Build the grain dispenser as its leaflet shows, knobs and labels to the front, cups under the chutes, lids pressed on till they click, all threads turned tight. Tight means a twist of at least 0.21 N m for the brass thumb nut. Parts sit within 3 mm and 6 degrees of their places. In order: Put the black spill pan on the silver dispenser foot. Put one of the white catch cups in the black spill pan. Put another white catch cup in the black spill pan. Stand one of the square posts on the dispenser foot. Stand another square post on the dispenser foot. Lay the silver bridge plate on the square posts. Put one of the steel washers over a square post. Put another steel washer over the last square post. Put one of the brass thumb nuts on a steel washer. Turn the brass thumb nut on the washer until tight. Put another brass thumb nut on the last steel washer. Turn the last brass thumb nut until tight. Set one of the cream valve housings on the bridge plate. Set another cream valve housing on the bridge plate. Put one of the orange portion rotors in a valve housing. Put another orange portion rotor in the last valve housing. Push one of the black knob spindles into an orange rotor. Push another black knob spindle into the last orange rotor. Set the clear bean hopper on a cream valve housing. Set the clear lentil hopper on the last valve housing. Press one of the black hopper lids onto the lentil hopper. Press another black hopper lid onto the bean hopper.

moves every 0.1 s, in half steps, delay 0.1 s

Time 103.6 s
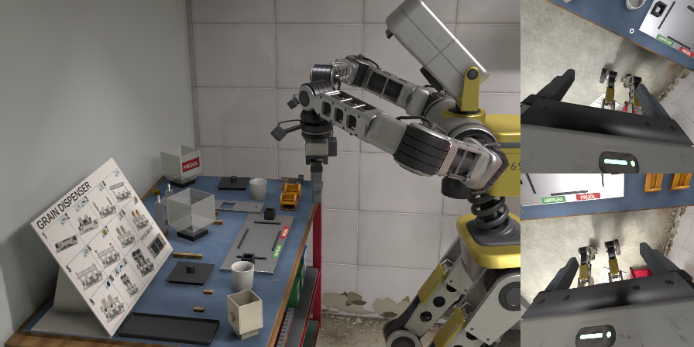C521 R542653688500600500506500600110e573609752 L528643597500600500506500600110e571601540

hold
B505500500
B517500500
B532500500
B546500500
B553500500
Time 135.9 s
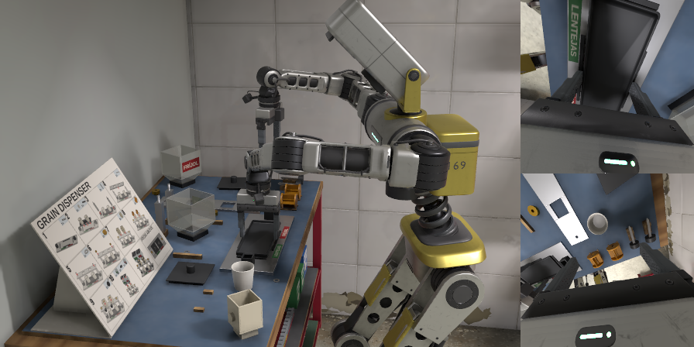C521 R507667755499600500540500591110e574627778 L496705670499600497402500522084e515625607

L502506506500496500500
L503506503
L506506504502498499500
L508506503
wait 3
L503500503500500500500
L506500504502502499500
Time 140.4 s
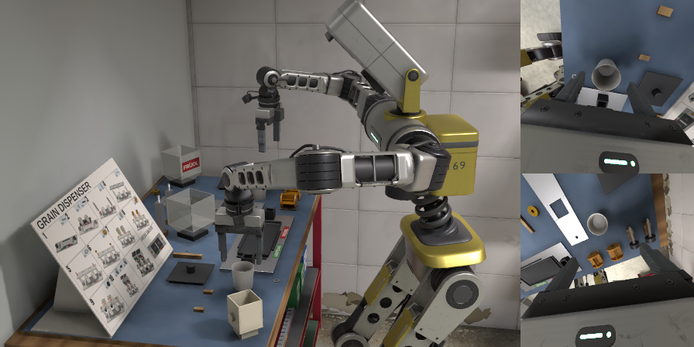C521 R507667755499600500540500591110e574627778 L485693611500600501403500523076e525616555

hold
hold
L503514503497500499500
L505528507
L504536505
L501534502
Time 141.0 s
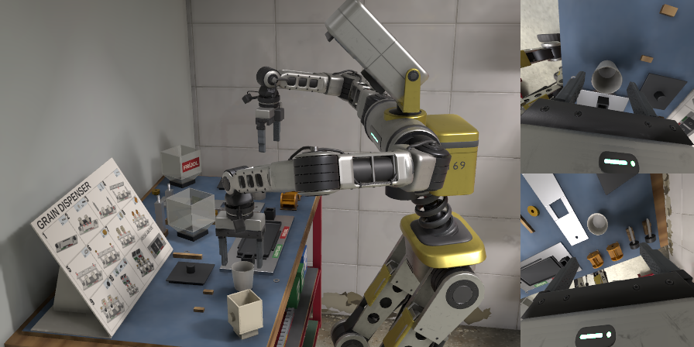C521 R507667755499600500540500591110e574627778 L485697611500600500403500523076e524618556

L500522500
hold
hold
L500500500500500500460
L500500500500500500460
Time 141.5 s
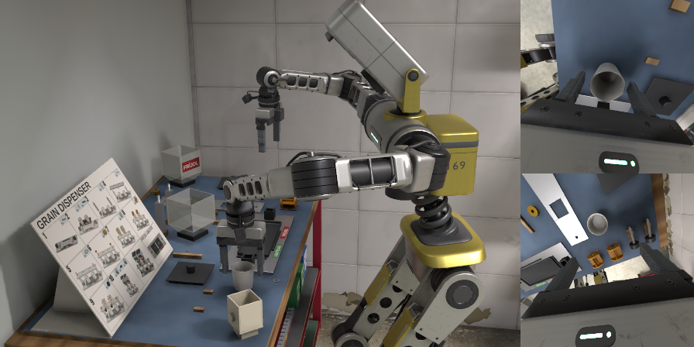C521 R507667755499600500540500591110e574627778 L485701611500600500403500523076e523620556

L500500500500500500460
L500500500500500500490
L500500500500500500490
L500500500500500500490
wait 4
L501484502
L500468506
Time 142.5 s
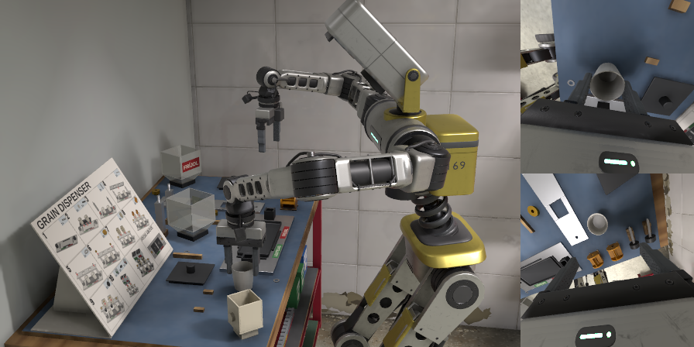C521 R507667755499600500540500591110e574627778 L485700612500600500403500523054e523619556

L502456516
L505452530e498466516
L508458548e490470530
L511470562
L512482570
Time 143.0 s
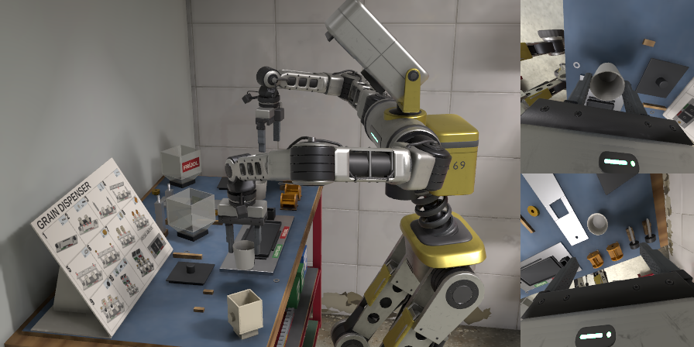C521 R507667755499600500540500591110e574627778 L487690620500600500403500523054e523613560

L512492575
L513498583501498502500
L516502590
L515504589500500500500
L513508579
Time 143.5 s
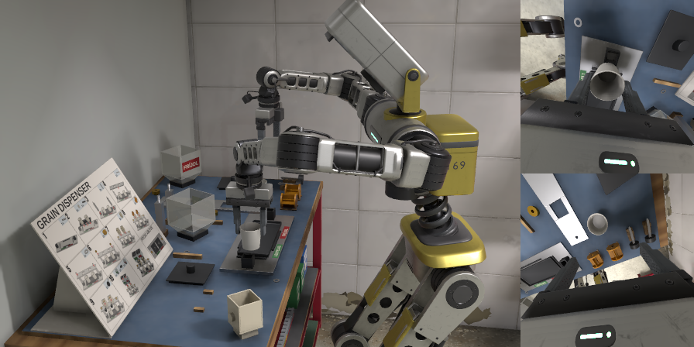C521 R507667755499600500540500591110e574627778 L491688645500600499402500522054e516613580

L511516562
L507524545
L504528526
L502530512
L501520504
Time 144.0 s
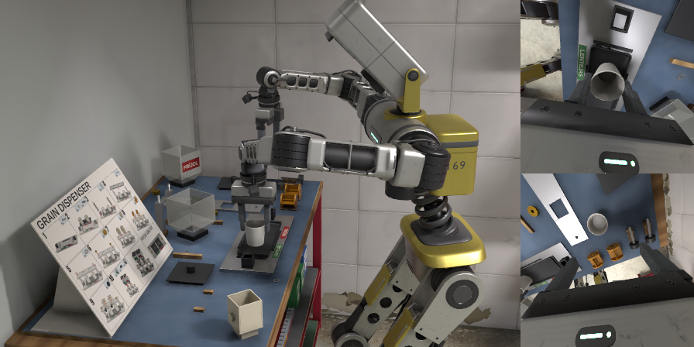C521 R507667755499600500540500591110e574627778 L493694655500600499402500522054e514617590

L500506500
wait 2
L499502498
L499506498
L499510498
L500510500
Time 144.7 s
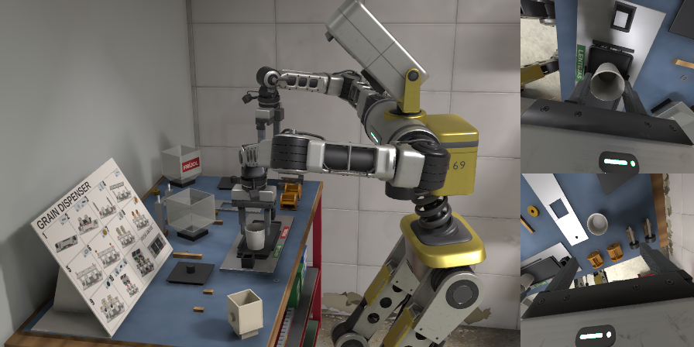C521 R507667755499600500540500591110e574627778 L493696655500600500402500522054e514619590

L500506500
L500504500
hold
hold
R493516498499502496466 L500502500500500500512
R484532498497504493500
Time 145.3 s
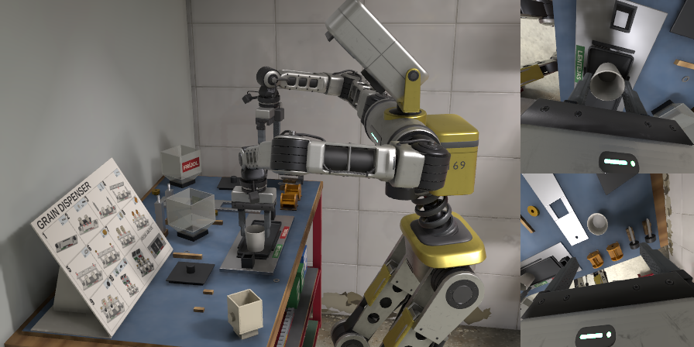C521 R506668755500600500541501591109e574627778 L493697655500600500402500522056e514619590

R475552497495504487500 L498500501
R468568495494506483500 L500496500
R467578493494506483500 L499482498
R474574493493506488500 L500466496e504474494
R484560498495504493500 L504452483
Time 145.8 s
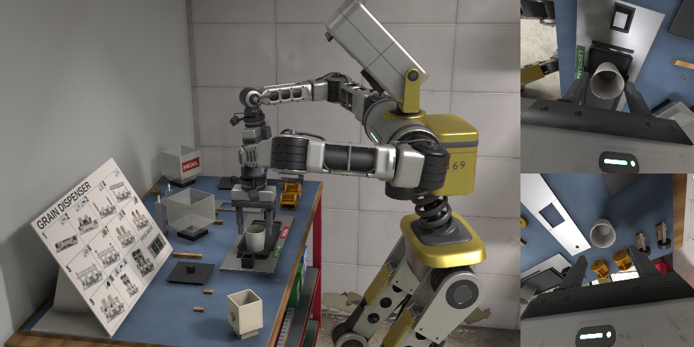C521 R498687753514599493546500589076e561628775 L493694655500600500402500522066e514616590

R494542500 L509446467
R497520499500500500500 L512456448
R499506498 L515470434
L521478417
R500500500 L525480403
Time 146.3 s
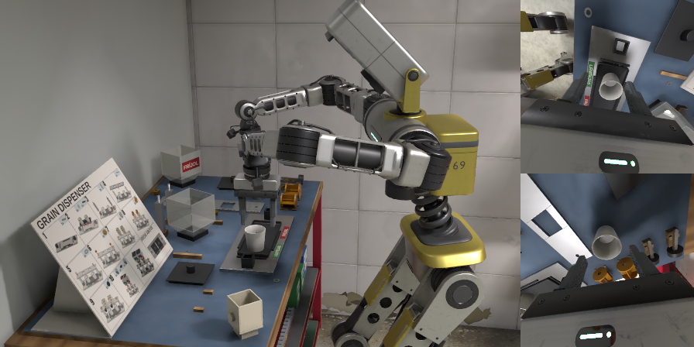C521 R497693753515599492546500589076e559629774 L497683639500600500402500522066e519609573

L527480391
L526480385e557484399
L527480382
L527478382
L529480381
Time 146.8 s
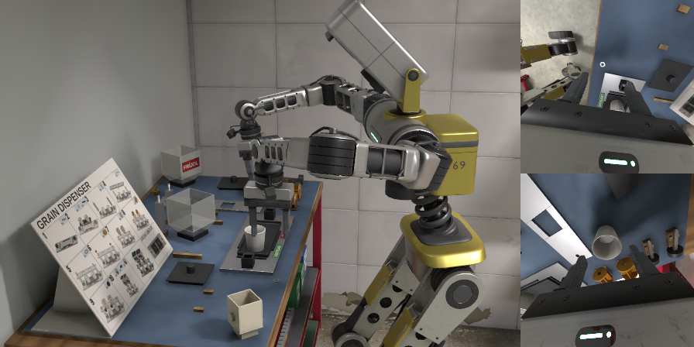C521 R497692753515599492546500589076e559629774 L504677608500600500402500522066e535607545

L529480381
L527480382e598516426
L527480382
L527478382
L527480382
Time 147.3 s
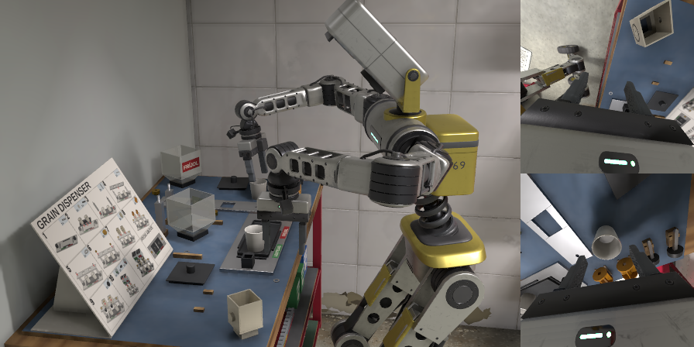C521 R497692753515599492546500589076e559629774 L511671576500600500402500522066e562614524

L526480389
L522482401
L517488427
L510492453
L504496477
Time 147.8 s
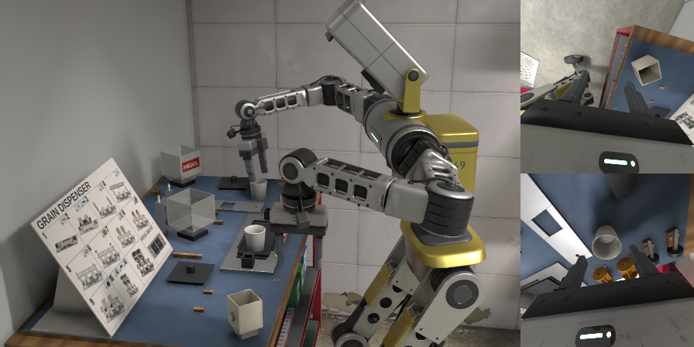C521 R497692753515599492546500589076e559629774 L516667554500600500402500522066e578622519

hold
hold
hold
R500516500 L499500498
R500532500
R498538501
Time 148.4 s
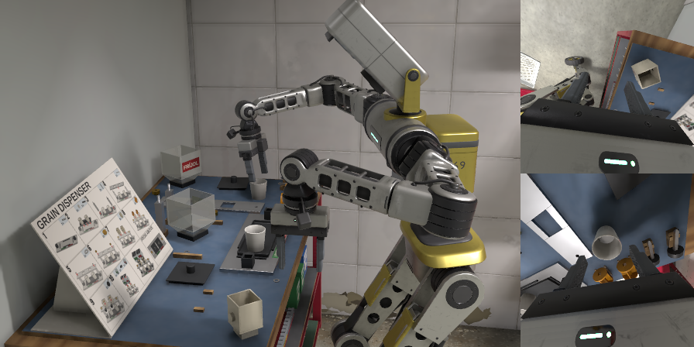C521 R497695753515599492546500589076e558630774 L516667552500600500402500522066e579623519

R500534500
R500520500
hold
hold
R501500502500500500460
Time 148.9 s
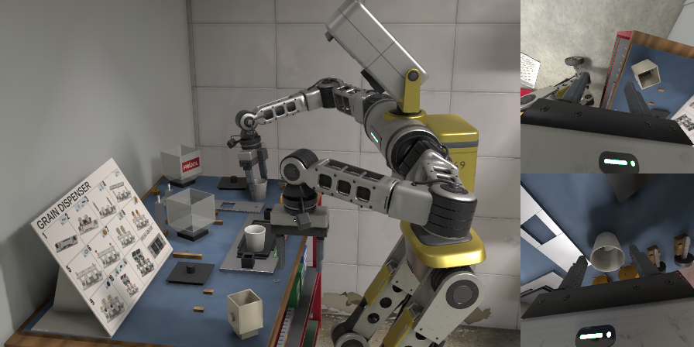C521 R497701753515599492546500589076e558631774 L516667552500600500402500522066e579623519

R501500502500500500460
R500500500500500500460
R500500500500500500490
R500500500500500500490
R500500500500500500490
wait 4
R500486496
R501472491
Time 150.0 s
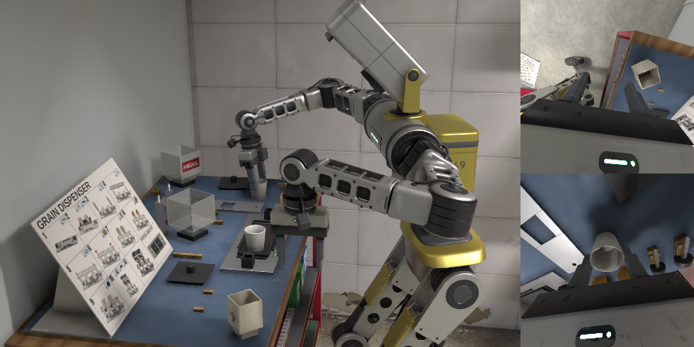C521 R497700753515599492546500589054e558631774 L516667552500600500402500522066e579623519

R500466478
R502468465
R502476454
R503482447e485492495
R505486436e481492495
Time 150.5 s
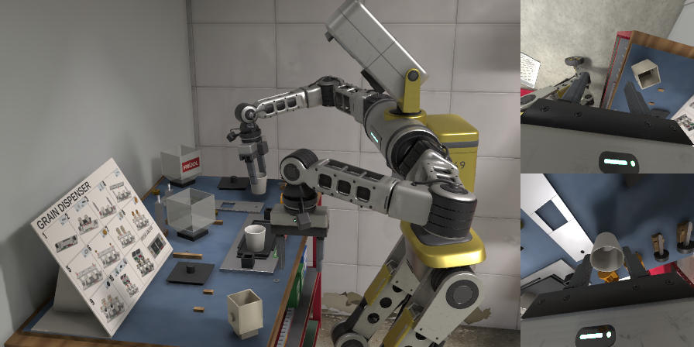C521 R498692745515599492546500589054e556629773 L516667552500600500402500522066e579622519

R504486421e473494491
R504484404e463496482
R505482391e454490475
R507486386
R507490386
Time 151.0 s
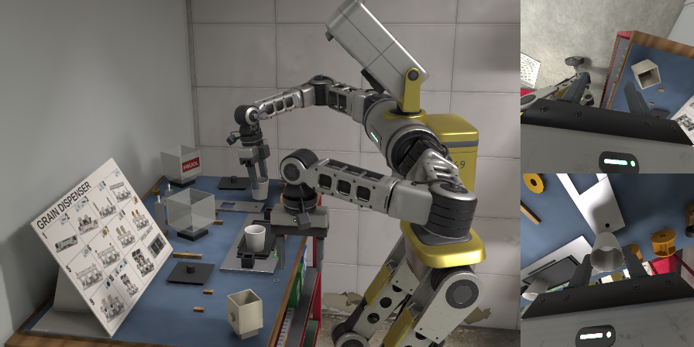C521 R499688720515599493546500589054e545627768 L516667552500600500402500522066e579623519

R508496388
R508502392
R504504406
R503508426
R504516445
